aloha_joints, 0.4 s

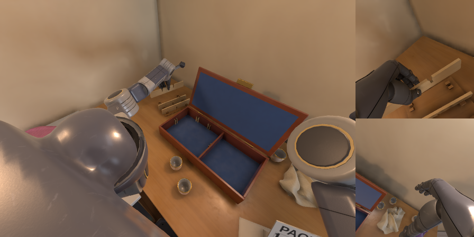R joints -34 105 26 60 -51 -116 -10, 558 -81 1311, 0 0 -100, 100 0 0, 96, tips 15 -12 123, 21 106 124, 4 106 125, -13 107 122, -28 104 102. L joints 59 73 -72 42 37 -61 64, 581 647 899, 17 -4 -99, -28 -96 -1, 0, tips 15 -39 124, 22 -55 125, 4 -54 125, -12 -53 121, -28 -50 109. Torso joints 570. Base. Head 45 47. Camera 90 59 1431, 48 48 -74, 71 -70 0
[1.036, 1.276, -1.249, 0.738, 0.653, -1.069, 1.125, 0.00, 0.015, -0.039, 0.124, 0.022, -0.055, 0.125, 0.004, -0.054, 0.125, -0.012, -0.053, 0.121, -0.028, -0.050, 0.109, -0.595, 1.832, 0.455, 1.043, -0.887, -2.017, -0.172, 1.00, 0.015, -0.012, 0.123, 0.021, 0.106, 0.124, 0.004, 0.106, 0.125, -0.013, 0.107, 0.122, -0.028, 0.104, 0.102, 0.570, 0.000, 0.000, 0.000, 0.789, 0.825]

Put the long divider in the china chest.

[1.042, 1.281, -1.244, 0.748, 0.656, -1.080, 1.120, 0.00, 0.020, -0.074, 0.106, 0.020, -0.035, 0.115, 0.005, -0.044, 0.120, -0.012, -0.051, 0.119, -0.026, -0.049, 0.109, -0.595, 1.832, 0.455, 1.044, -0.887, -2.017, -0.172, 1.00, 0.015, -0.012, 0.123, 0.021, 0.106, 0.124, 0.004, 0.106, 0.125, -0.013, 0.107, 0.122, -0.028, 0.104, 0.102, 0.570, 0.000, 0.000, 0.000, 0.787, 0.825]
